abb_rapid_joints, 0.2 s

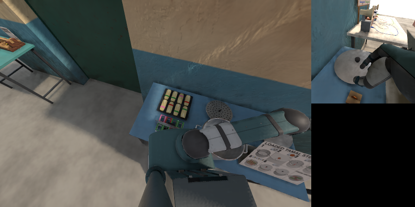R joints 81 71 69 -8 49, 217 -744 225, 50 -26 -83, -46 -89 0, 14, tips 15 26 124, 16 67 125, 6 43 75. Torso joints 833. Base. Head -2 61. Camera 5 170 1007, 48 -2 -88, -4 -100 0
MoveAbsJ [80.7,70.6,69.0,-8.4,48.5], vmax, fine, tool0;
g_MoveTo 13.8;
Set_thumb [15.2,26.5,124.0];
Set_index [15.7,67.2,125.1];
Set_middle [6.2,43.4,74.7];
Set_torso [833.1];
Set_base [0.0,0.0,0.0];
Set_head [-2.5,61.1];

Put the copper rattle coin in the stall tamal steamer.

MoveAbsJ [80.7,69.5,69.8,-8.2,48.5], vmax, fine, tool0;
g_MoveTo 14.1;
Set_thumb [15.3,26.2,124.1];
Set_index [15.6,67.5,125.1];
Set_middle [6.1,43.4,74.8];
Set_torso [805.5];
